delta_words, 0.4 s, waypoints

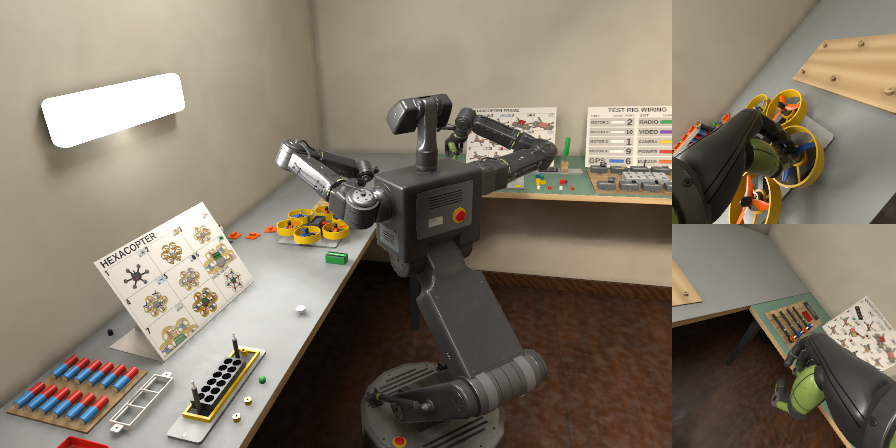R 422 581 1898, -1 100 1, -11 -1 99, 11, tips 17 29 106, 18 65 108, 6 44 74, -10 40 66, -21 39 59. L -22 707 1746, -4 100 4, 79 6 -62, 6, tips 16 -34 125, 24 -56 126, 6 -55 125, -10 -40 66, -21 -39 59. Base. Camera 1590, -3 39 92, 100 8 0

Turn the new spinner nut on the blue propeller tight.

R right 0 close 1t500500500i499500500m501500499r500500500l500500500 L near 2 cw 49 close 6t499490496i498507497m500502498r500500495l501500496 B500500500
